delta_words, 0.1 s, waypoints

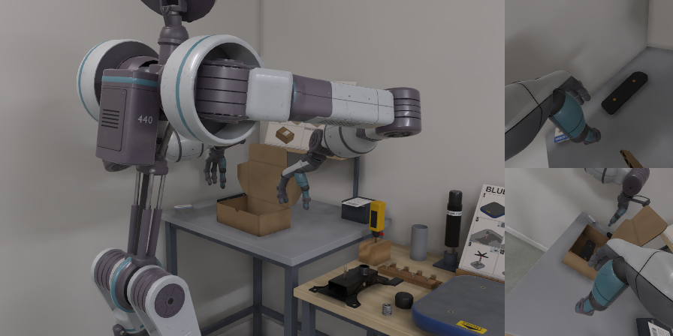R 149 500 1803, 1 100 0, -68 1 74, 90, tips 21 3 154, 30 113 155, 6 113 154. L -150 523 2202, 7 100 2, 49 -2 -87, 74, tips 21 -10 153, 30 -105 155, 6 -105 154. Base. Camera 637, 0 21 98, 100 0 0

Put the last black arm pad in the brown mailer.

R right 0 tipaway 1 close 1t500500500i500499500m500500500 L right 31 down 18 away 64 tipnear 1 ccw 13 tipleft 1 close 1t500500500i500500500m500500500 B500500500
